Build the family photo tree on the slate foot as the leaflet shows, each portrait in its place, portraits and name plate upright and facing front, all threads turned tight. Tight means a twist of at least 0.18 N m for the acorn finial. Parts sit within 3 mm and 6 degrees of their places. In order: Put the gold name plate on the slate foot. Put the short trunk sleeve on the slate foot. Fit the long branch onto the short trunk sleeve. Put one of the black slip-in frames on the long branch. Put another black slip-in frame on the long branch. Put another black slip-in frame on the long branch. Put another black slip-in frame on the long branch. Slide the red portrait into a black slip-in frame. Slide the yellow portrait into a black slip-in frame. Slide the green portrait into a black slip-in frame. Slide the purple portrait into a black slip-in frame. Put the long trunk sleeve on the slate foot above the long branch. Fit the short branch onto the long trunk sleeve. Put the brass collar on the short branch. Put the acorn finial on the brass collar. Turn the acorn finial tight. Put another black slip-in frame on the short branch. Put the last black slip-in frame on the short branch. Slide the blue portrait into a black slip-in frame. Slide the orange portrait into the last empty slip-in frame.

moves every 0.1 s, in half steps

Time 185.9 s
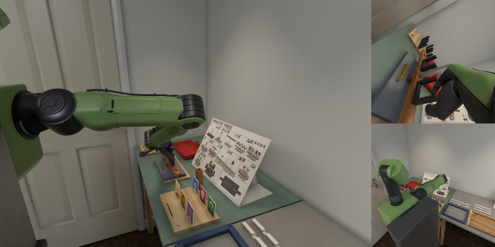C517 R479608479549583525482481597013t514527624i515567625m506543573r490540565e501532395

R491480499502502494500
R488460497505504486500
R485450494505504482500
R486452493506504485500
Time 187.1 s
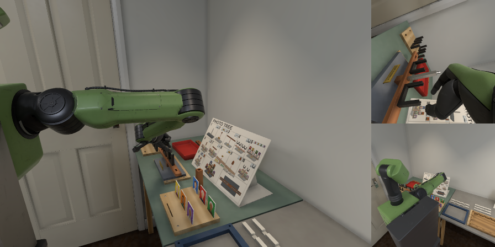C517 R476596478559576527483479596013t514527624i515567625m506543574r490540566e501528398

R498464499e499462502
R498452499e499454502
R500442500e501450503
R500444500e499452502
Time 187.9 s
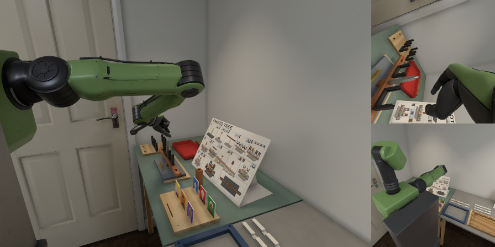C517 R476576478560575527483478596013t514527624i515567625m506543574r490540566e501509398

R501450498e500454500
R501450498e500454500
R501456498e500456500
R501470498e501466496
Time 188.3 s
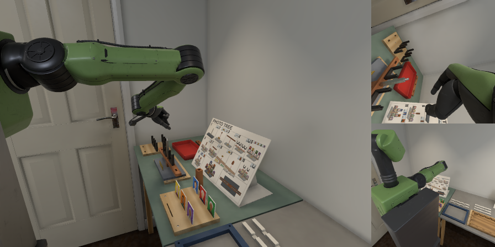C517 R476566478560575527483479596013t514527624i515567625m506543574r490540566e501499398

R503486499e501484496
R500496500e500496500
hold
hold
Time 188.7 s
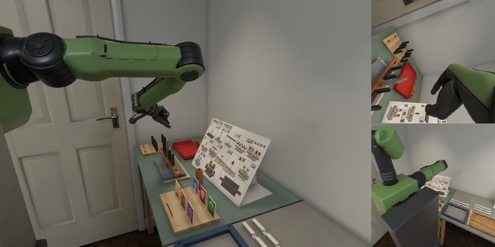C517 R476566478559576527483479596013t514527624i515567625m506543574r490540566e501497398

hold
R517514497497504498500
R537530492495508497500e502516489
R556546485491512496500e504526481
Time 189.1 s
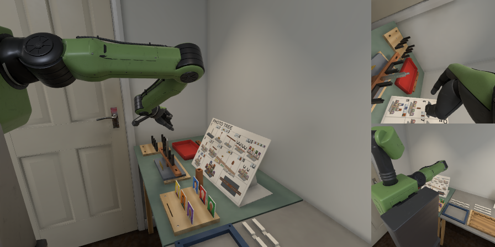C517 R480569477561575524485481597013t514527624i515567625m506543574r490540566e501498397

R570556475489514495500e501522484
R576560470487516494500e502512489
R575558464487516494500e501522484
R573556460486514493500e500526478
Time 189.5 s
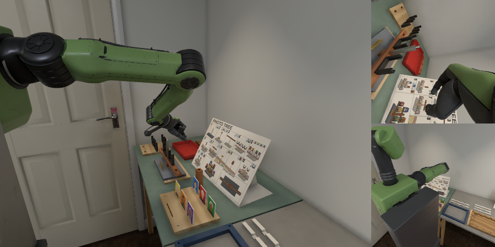C517 R498582470567574508497492600013t514527624i515567625m506543574r490540566e501502393

R572554455486514493500e501530474
R568550454487514494500e501526474
R559544456490514493500e502524475
R549534461492510494500e501518481
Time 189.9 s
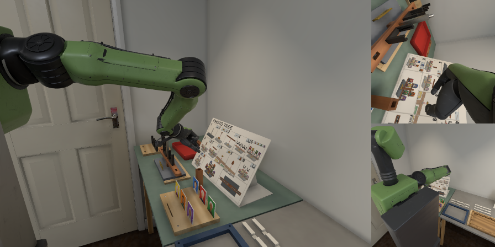C517 R512592460570571495507500600013t514527624i515567625m506543574r490540566e502507388

R536524469493508495500e500512486
R520512482e500506490
R506506492498502499500e501504496
R500500500e499502497
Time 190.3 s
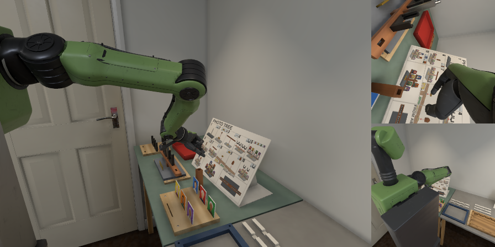C517 R516595456571570492509503600013t514527624i515567625m506543574r490540566e502509386

hold
hold
hold
B505500502
B513500505
